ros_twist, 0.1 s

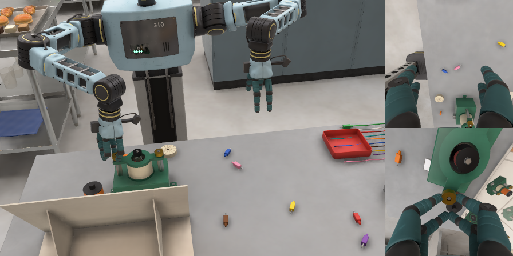R 526 -140 152, 6 -16 -98, 93 37 0, 20, tips 19 -18 131, 19 19 131, -19 5 127, -19 -6 127. L 409 330 236, 0 0 -100, 100 0 0, 112, tips 19 66 131, 19 -66 131, -19 -66 131, -19 66 131. Base. Camera 1477 76 885, -82 3 -57, 8 99 -6

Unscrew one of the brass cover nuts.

right_twist: {linear: {x: -0.019, y: -0.005, z: 0.025}, angular: {x: -0.02, y: 0.03, z: -1.07}}
right_gripper: {position: 0.007}
right_thumb: {thumb_x: 0.000, thumb_y: -0.066, thumb_z: 0.020}
right_index: {index_x: 0.000, index_y: 0.100, index_z: 0.035}
right_middle: {middle_x: 0.000, middle_y: 0.045, middle_z: 0.020}
right_ring: {ring_x: 0.000, ring_y: -0.045, ring_z: 0.020}
left_twist: {linear: {x: 0.000, y: 0.000, z: 0.000}, angular: {x: 0.00, y: 0.00, z: 0.00}}
left_gripper: {position: 0.112}
left_thumb: {thumb_x: 0.000, thumb_y: 0.000, thumb_z: 0.000}
left_index: {index_x: 0.000, index_y: 0.000, index_z: 0.000}
left_middle: {middle_x: 0.000, middle_y: 0.000, middle_z: 0.000}
left_ring: {ring_x: 0.000, ring_y: 0.000, ring_z: 0.000}
cmd_vel: {linear: {x: 0.000, y: 0.000}, angular: {z: 0.00}}
